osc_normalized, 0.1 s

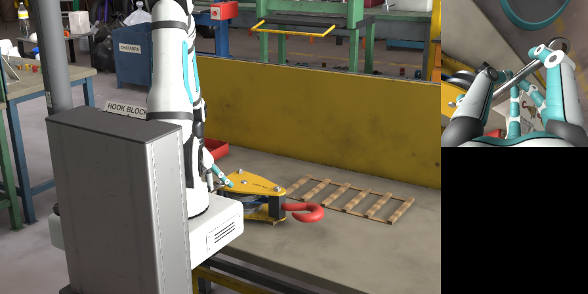R 365 192 111, 1 -1 -100, 6 100 -1, 17, tips 0 -17 147, 55 -25 149, 11 12 146, -9 14 146, -104 -34 136. Base. Camera -803 -788 833, 74 57 -35, 59 -80 -4

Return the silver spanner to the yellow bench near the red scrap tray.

[0.001, 0.019, 0.000, 0.001, 0.000, -0.042, 0.97, 0.000, 0.000, 0.000, 0.000, 0.000, 0.000, 0.000, 0.000, 0.000, 0.000, 0.000, 0.000, 0.000, 0.000, 0.000, 0.000, 0.000, 0.000]
